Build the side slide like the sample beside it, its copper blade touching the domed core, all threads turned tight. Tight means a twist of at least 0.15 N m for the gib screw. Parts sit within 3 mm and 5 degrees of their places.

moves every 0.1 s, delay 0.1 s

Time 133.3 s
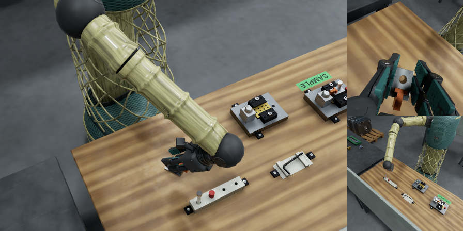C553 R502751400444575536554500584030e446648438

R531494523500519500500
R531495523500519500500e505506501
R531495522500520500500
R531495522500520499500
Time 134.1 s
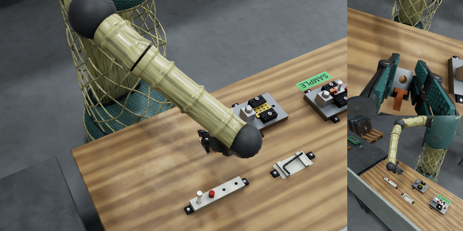C553 R528748418470575559590501544030e452650440

R531496521500520499500
R531497521500520500500
R531497522500520500500
R532496522500520499500
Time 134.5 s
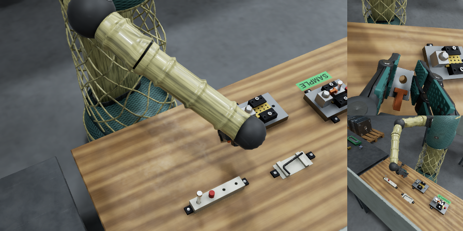C553 R543747429491575566599501513030e452649440

R531496522500519499500
R531497521500519500500e498494501
R531499521500520500500e497495500
R531499522500520499500
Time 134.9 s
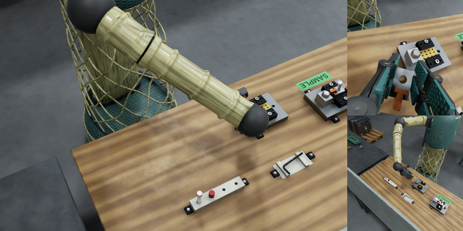C553 R557746438510575566599501484030e452646440

R531498522500520499500
R531498521500520500500
R531500521500520500500
R531501521500519500500e507492505
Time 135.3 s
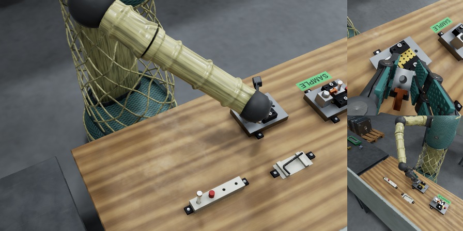C553 R568746446527575561591501459030e453643441

R531502521500519500500e509492506
R531501521500520499500e512489508
R530503521499520499500e515488510
R530505521499520500500e519490512
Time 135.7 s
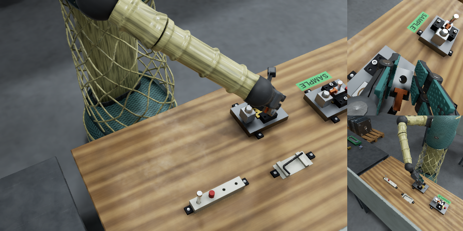C553 R584748456545574550574501432030e458639444

R529508520500520500500
R527513519500519500500
R521518514500516500500
R511523508500509500500
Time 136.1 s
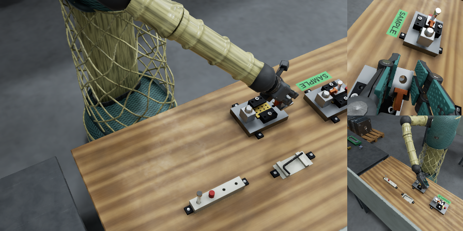C553 R596753465556575535552501415030e467636450

R503519502499504500500
R499509499
hold
R499498501500500500500
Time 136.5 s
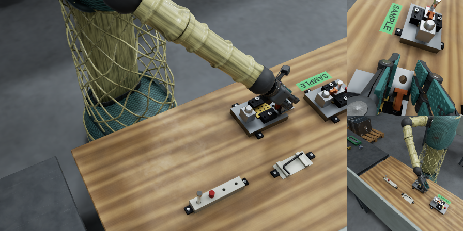C553 R598760465558575531547500412030e471640452

hold
R497501506500498500500
R490504515500494500500
R486506519500493500500
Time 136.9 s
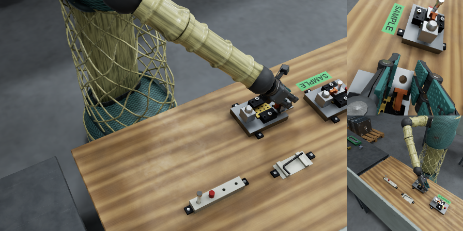C553 R597761468558575533549501413030e471640451

R487506515500494499500
R490505508500496500500
R493502501500498500500
R496500500
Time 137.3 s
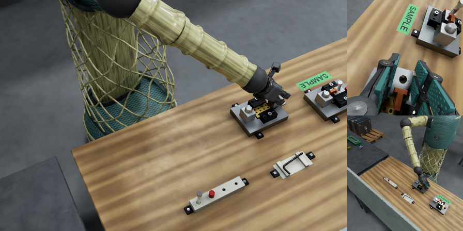C553 R592763473556574537555500417030e468642449

R497500502
hold
R499500502500501500500
R499500501500503500500
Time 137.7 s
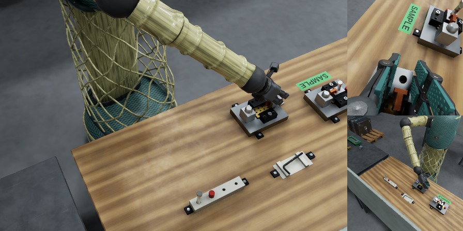C553 R591763473555575537556500417030e468641449

R498500501500504500500
R498500500500505500500
R498500499501506500500
R497500498
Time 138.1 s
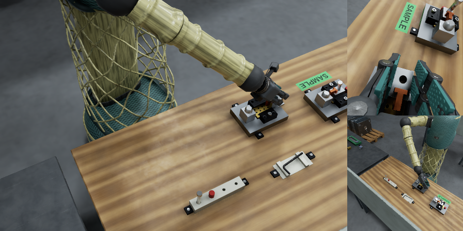C553 R591763472558575533550499414030e468640449

R496500498500502501500
hold
R499499500
hold
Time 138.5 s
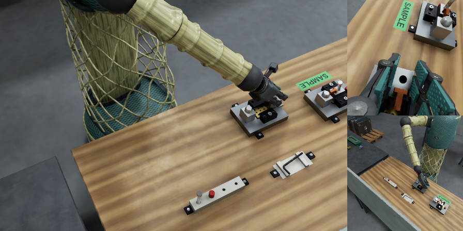C553 R590763472558575532548500412030e467639450

hold
R493499497
R486499493
R482499491
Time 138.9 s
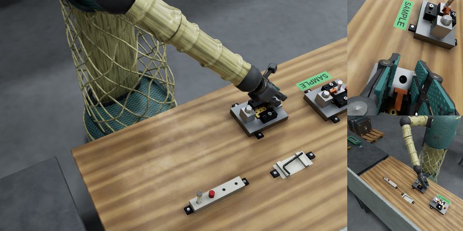C553 R588763471558575532548500412030e466639449

R481499490
R482499491e482502490
R484499493e483502491
R488499495e488501494
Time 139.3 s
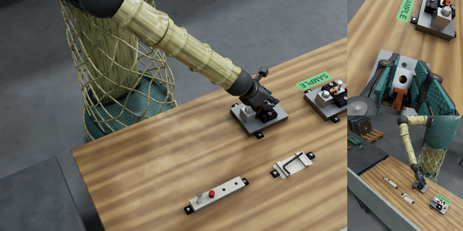C553 R581763467558575532548500412030e459638445

R491499497e492500496
Re496500498
R498499500500500500500
hold
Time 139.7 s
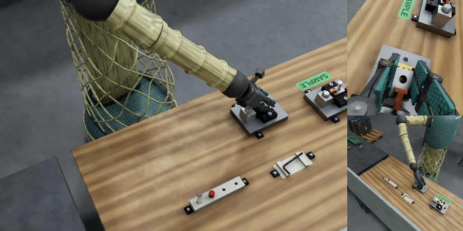C553 R578763465558575532548500412030e455639443

hold
R498500500500500500510
R498500500500500500506
hold
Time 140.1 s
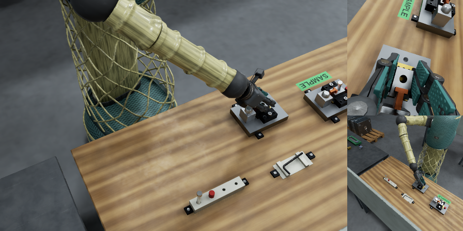C553 R578763465559574532548500412039e455640443

hold
R501495501
R500486501
R499478498500502500500
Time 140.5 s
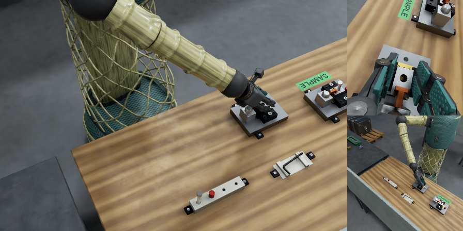C553 R578762465559575532548500412036e454639443

R496473493500506500500
R492476486500511500500
R487482477500515500500
R484488470500518500500
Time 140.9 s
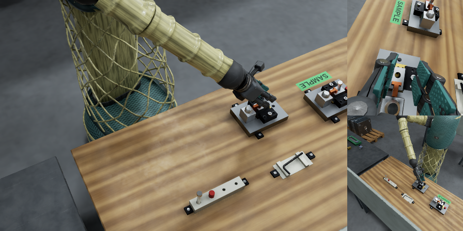C553 R575752461562574525537500407036e451629445

R482492467500519500500
R482495468500519500500
R482496467500519500500
R481498467500519500500
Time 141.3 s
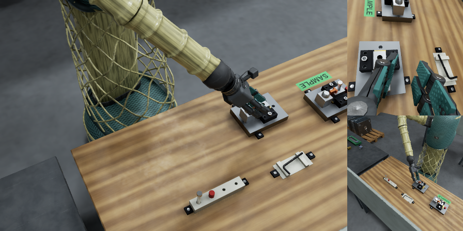C553 R567749446567574506509500400036e445620445

R482498467500519500500
R482499468500519500500
R482500468500519501500
R482501468500519501500
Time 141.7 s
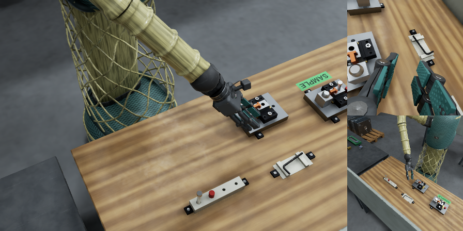C553 R559748432566574488481501402036e442615446

R482501468500519500500
R481502467499520500500
R481502467499520500500e508492507
R482503468500519500500e511493508
